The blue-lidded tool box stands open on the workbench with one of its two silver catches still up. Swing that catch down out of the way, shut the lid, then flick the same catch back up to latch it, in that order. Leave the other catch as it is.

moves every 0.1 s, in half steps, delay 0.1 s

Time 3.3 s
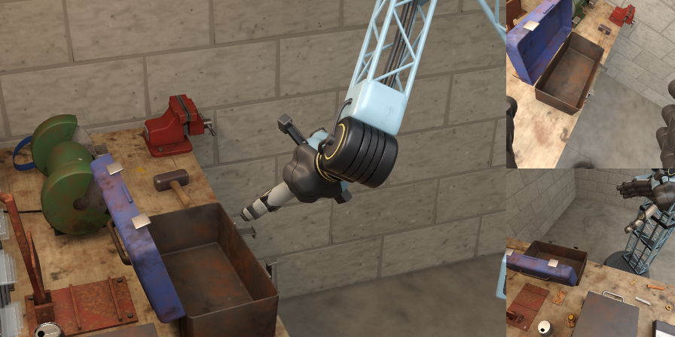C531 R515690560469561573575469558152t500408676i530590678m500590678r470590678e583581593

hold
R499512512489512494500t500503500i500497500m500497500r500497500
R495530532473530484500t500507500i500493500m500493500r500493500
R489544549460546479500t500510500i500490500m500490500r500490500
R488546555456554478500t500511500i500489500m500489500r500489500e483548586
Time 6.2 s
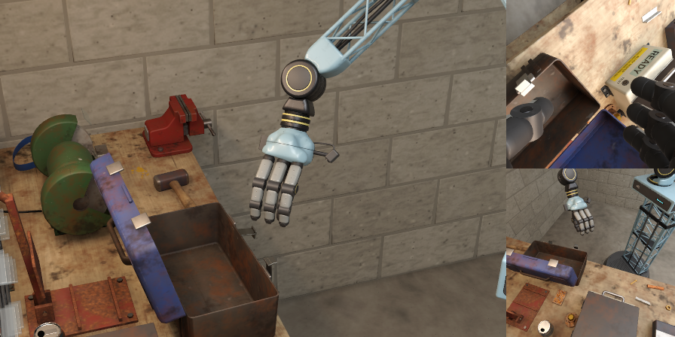C531 R512745618476585453467447422080t500447676i530550678m500550678r470550678e616612662

R503572533504570491500
R501576533506570489500
R501580533508570490500
R499580531508566490500
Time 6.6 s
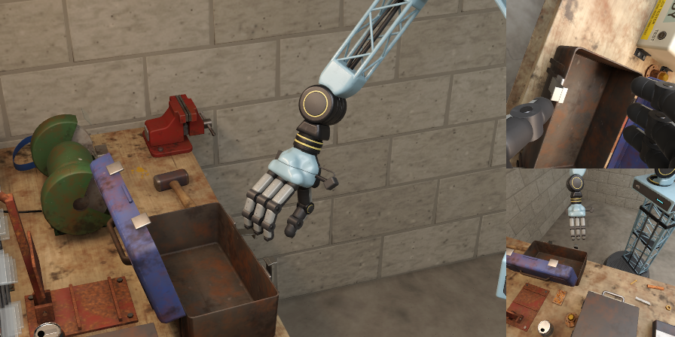C531 R512760625463588470431452446080t500447676i530550678m500550678r470550678e611609657

R501564525508552492500
R501534515506528493500
hold
R500498498
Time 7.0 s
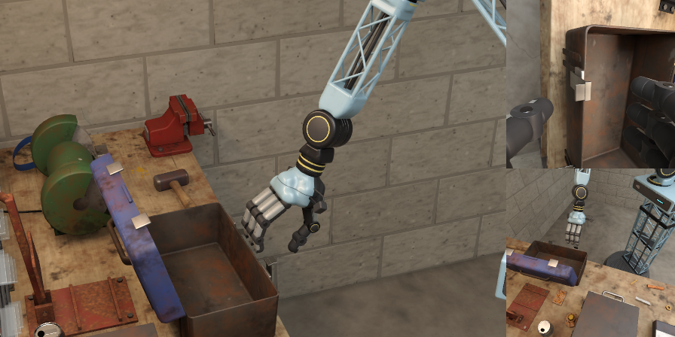C531 R512771630460590484415457468080t500447676i530550678m500550678r470550678e597608649

R500500498502500500500
hold
hold
hold
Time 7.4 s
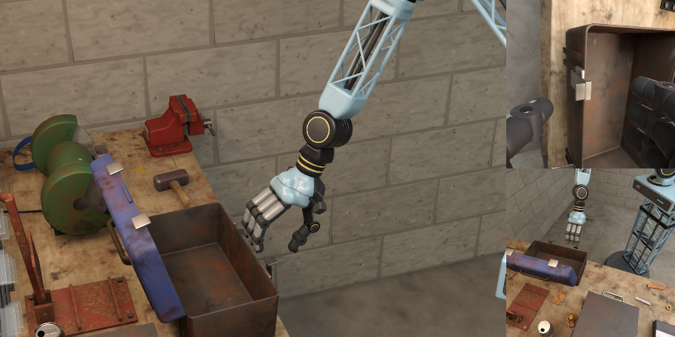C531 R511771630460591485415458468080t500447676i530550678m500550678r470550678e596607647

hold
R500522498
R500546498
R504558499
R505552503
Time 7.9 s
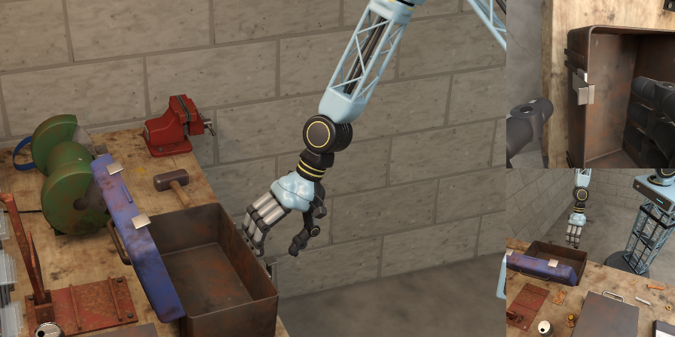C531 R512773630460591485415458468080t500447676i530550678m500550678r470550678e594610649

R511544505
R515538505
R517528506
R519520506
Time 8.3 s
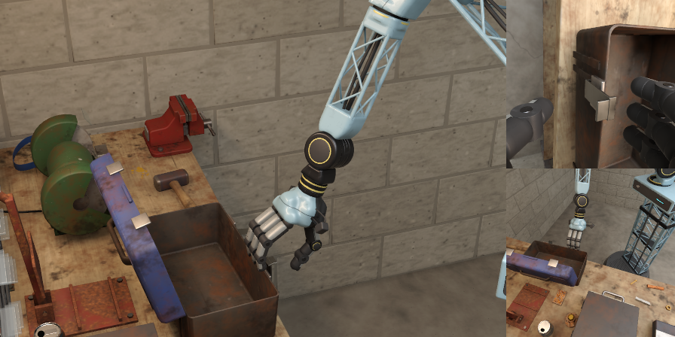C531 R513784631460591485415458468080t500447676i530550678m500550678r470550678e592618653

R523512507
R525512509
R530514511
R538518514m500494500
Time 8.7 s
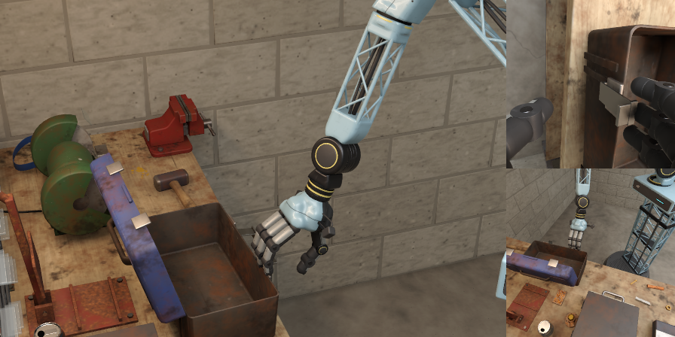C531 R517788632460591485415458468085t500447676i530550678m500556678r470550678e594621656

R544526516500498498500m500495500
R546534516
R538542514501500496500
R530546511501502494500
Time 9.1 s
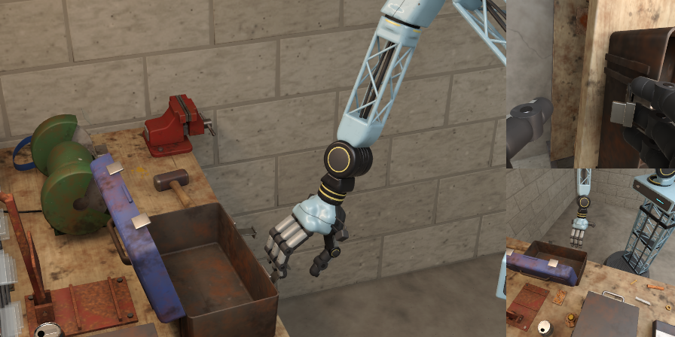C531 R525793635461591485415458467080t500447676i530550678m500550678r470550678e598624661

R519546506
R508540502
R504518501
R500492500
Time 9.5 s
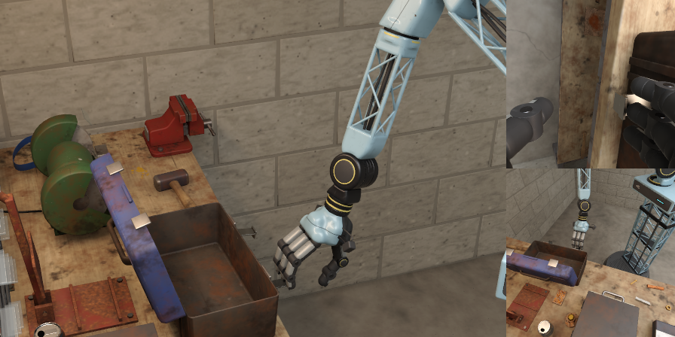C531 R530802637463592486414461468080t500447676i530550678m500550678r470550678e596631664

R497464497
R491440496m500499500
R482426500m500501500
R469426501
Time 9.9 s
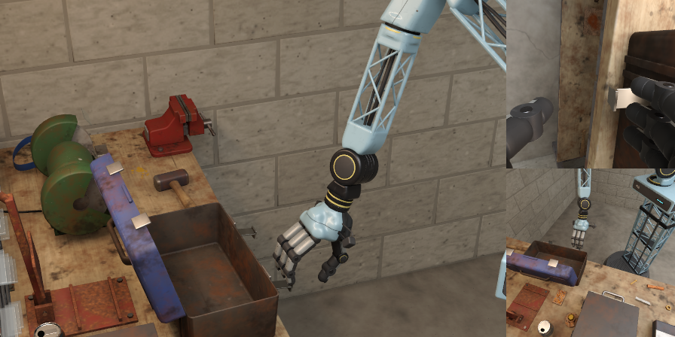C531 R529796636463592486414461468079t500447676i530550678m500549678r470550678e597625661

R450426503500498502500
R438422505m500501500
R429420507500500502500
R421418507499500504500
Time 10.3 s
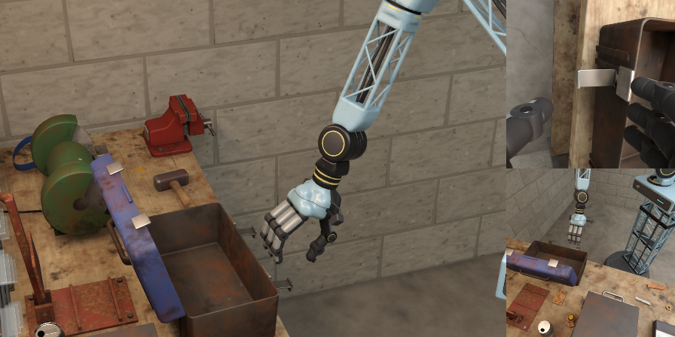C531 R521781637463592486414460467079t500447676i530550678m500550678r470550678e598614654

R414420508
R414420508
R413424505498500502500
R411426503
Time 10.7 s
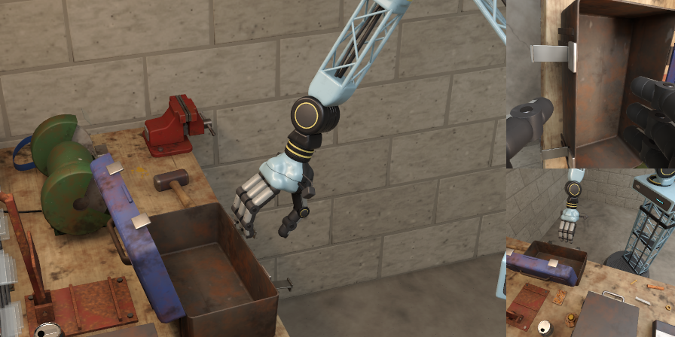C531 R506766638461591486415459467079t500447676i530550678m500550678r470550678e596606646

R409430505499500504500
R405430504
R403434501
R402438499
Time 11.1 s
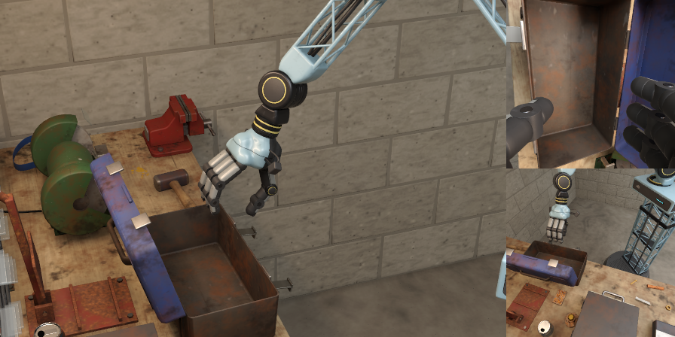C531 R488752639460590485416457468079t500447676i530550678m500550678r470550678e592602640

R400444498
R402448497500500502500
R406458492
R411468487499500504500
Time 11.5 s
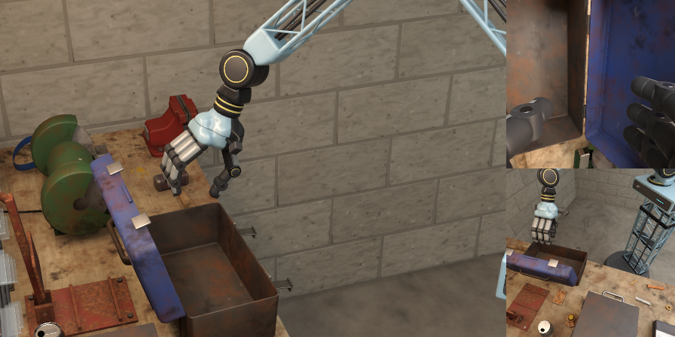C531 R466738638460590484416457468079t500447676i530550678m500550678r470550678e584603633

R414480481
R416488480
R419492476
R423494477499502504500
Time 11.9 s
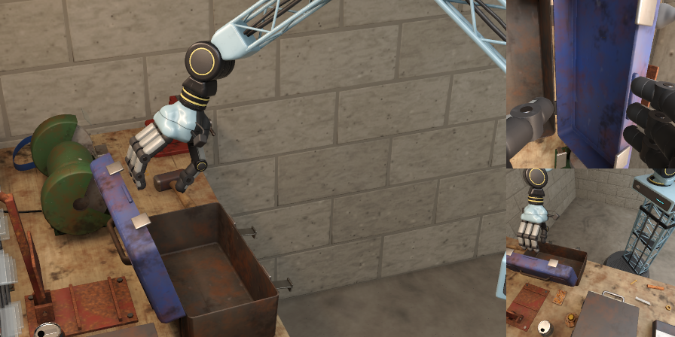C531 R449733635459590484416456468079t500447676i530550678m500550678r470550678e574609629

R450496485
R482498496
hold
hold
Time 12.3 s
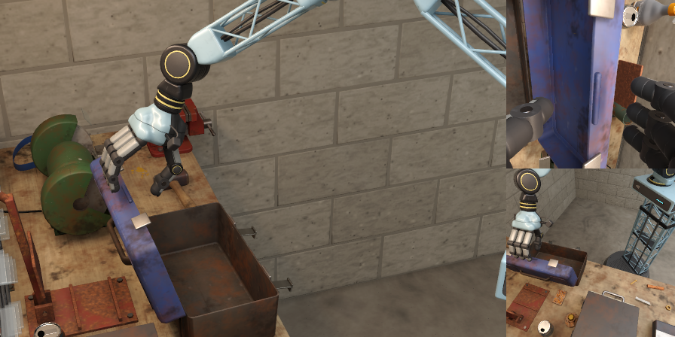C531 R438732632458589484416455469080t500447676i530550678m500550678r470550678e567614626

hold
R477516491
R456528484
R445540480
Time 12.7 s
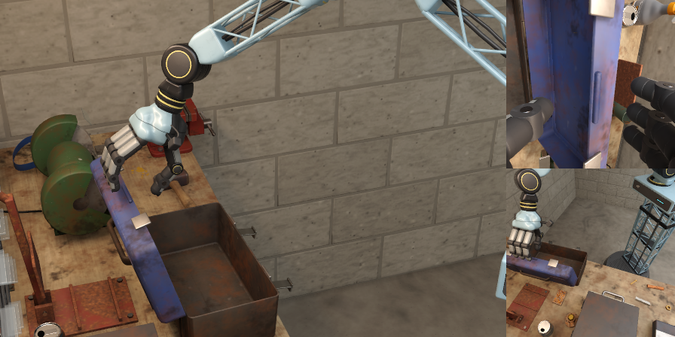C531 R438732632458589484417455469080t500447676i530550678m500550678r470550678e567615626

R451540483
R472544490
R491550496
R509552504
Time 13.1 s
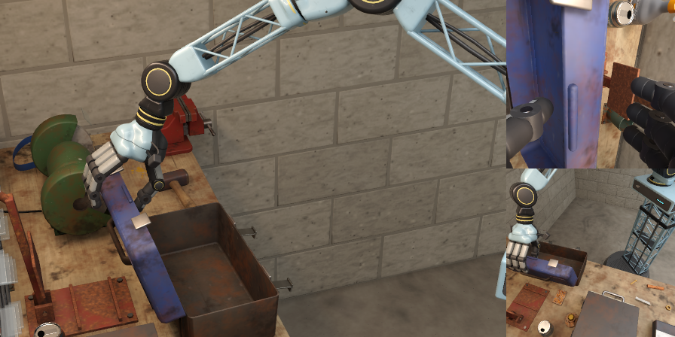C531 R428741628458589484416455469080t500447676i530550678m500550678r470550678e558625624

R521546509
R534526514
R546508516
R549490517
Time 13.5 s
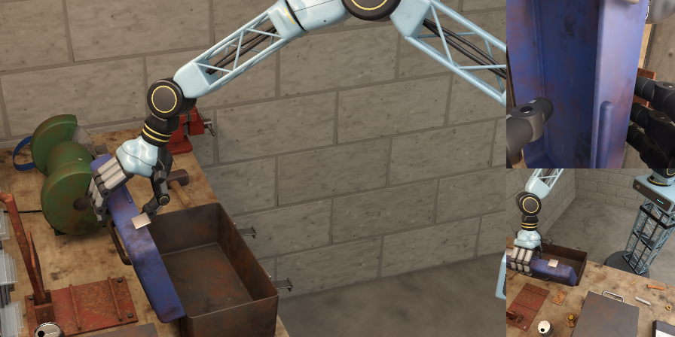C531 R431750629458589484417455469080t500447676i530550678m500550678r470550678e558628626

R555480520
R559474521
R564472524r500499500
R572474526i500499500
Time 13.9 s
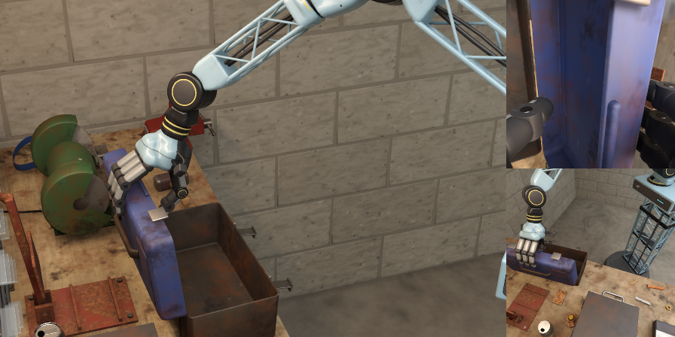C531 R441747633457589484417454469081t500447676i530551678m500551678r470551678e566620630

R579478530500498502500
R583492531499498504500
R583506531497500505500
R581522530494500507500
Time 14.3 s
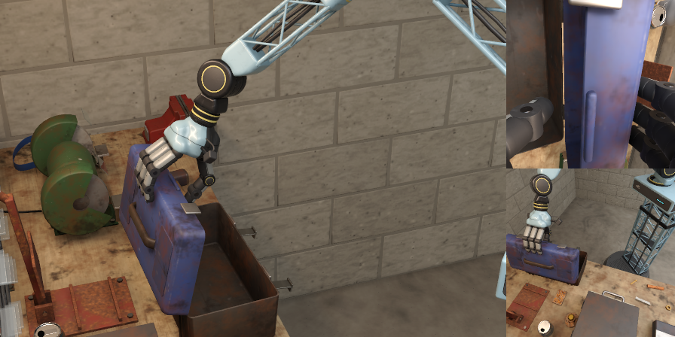C531 R454743638456589484417453468081t500447676i530551678m500551678r470551678e578611636

R579536530494500511500
R576550529493500515500
R570556528492500517500
R562560524492500517500
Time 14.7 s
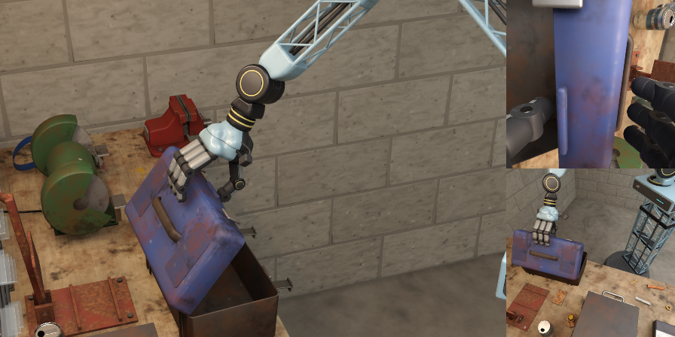C531 R470748644451585482420447470080t500447676i530551678m500551678r470551678e593613650

R555562520494500517500
R548562517494498519500
R540558515492498517500
R534554514493500513500t500502500
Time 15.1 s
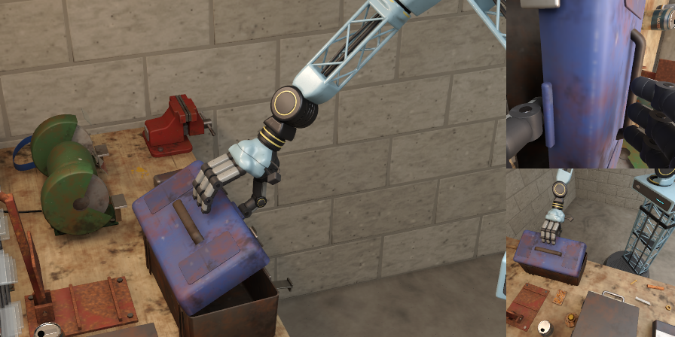C531 R483762649440577478428436472081t500446676i530550678m500551678r470551678e609629669

R526548510496500509500
R521540505498500508500
R519532506
R517524506t500503500
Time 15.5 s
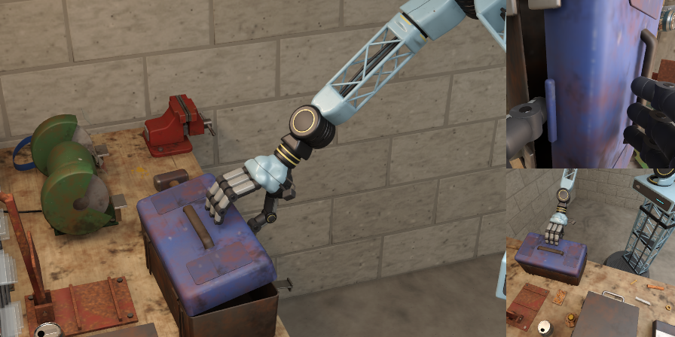C531 R489772651434571475434430474081t500446676i530550678m500551678r470551678e620645680

R511518505
R510516502
R508516502
R506516501
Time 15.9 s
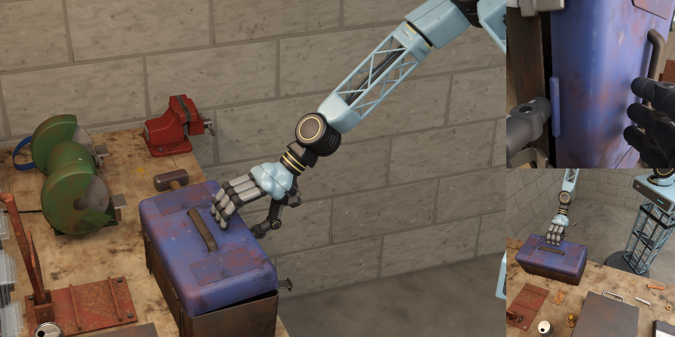C531 R492777652434571475434429475081t500446676i530550678m500551678r470551678e623650682

R502516500t500503499
R502516500
R502514500t500504499
R507510504500500502500
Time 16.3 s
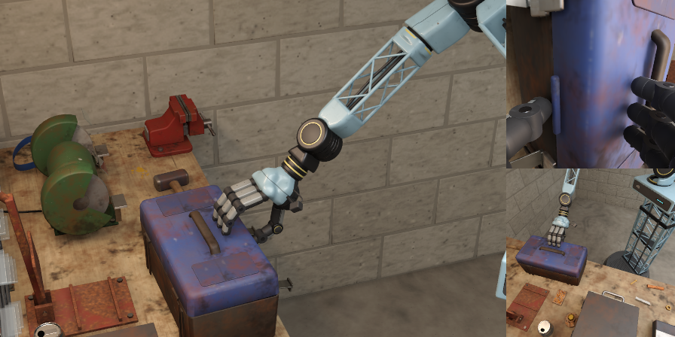C531 R492780653434571475434429475082t500446676i530550678m500551678r470551678e623653682

R517504506497500503500t500503500
R533496507496500509500
R547488508494500517500t500499501
R561492501491500521500t500498501
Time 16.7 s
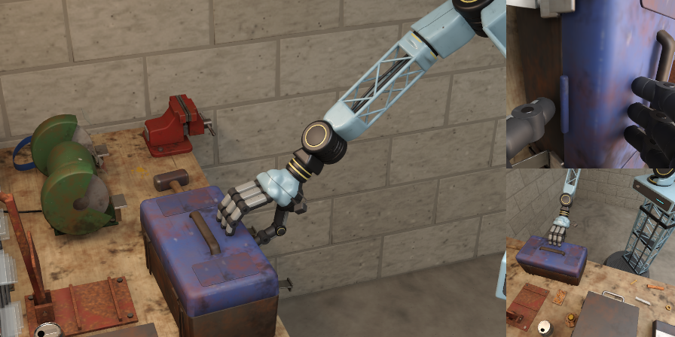C531 R495781653432568474436427476078t500450675i530551678m500551678r470551678e629657685

R571502493491500521500
R580516481491500521500
R584526473491500523500t500499500
R579534466491500521500
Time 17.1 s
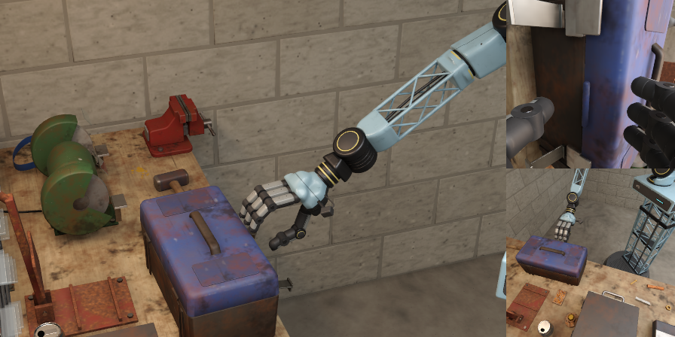C531 R509781653423557471446418479080t500448676i530550678m500551678r470551678e656675689

R568538462494500519500
R549540455495500513500
R537544453495500511500
R531546452496500509500
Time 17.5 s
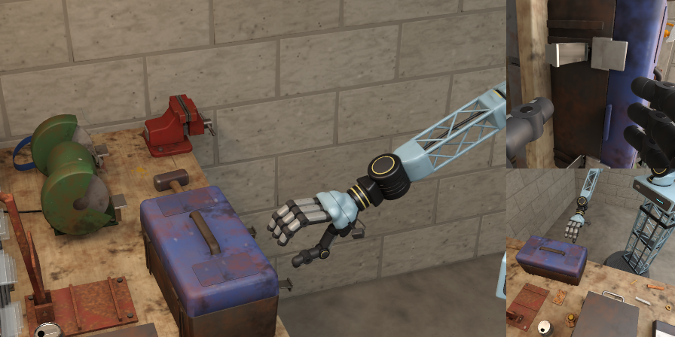C531 R523788645417546469457411483080t500447676i530550678m500551678r470551678e680700685

R529546453496498507500
R517528469
R505512487500500502500
hold
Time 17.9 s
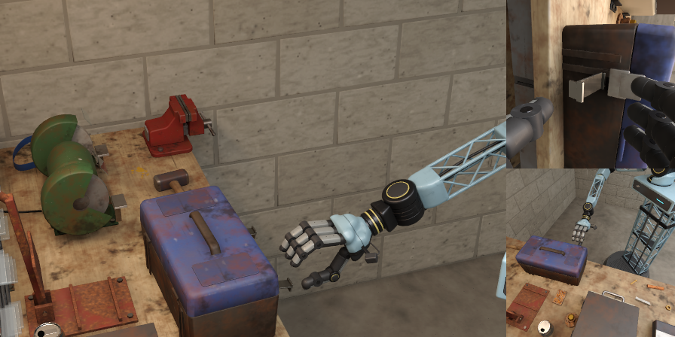C531 R528796636415541467462409485080t500447676i530550678m500551678r470551678e689716679

hold
R502498500
hold
R498502500t500502500i500498500m500498500r500498500
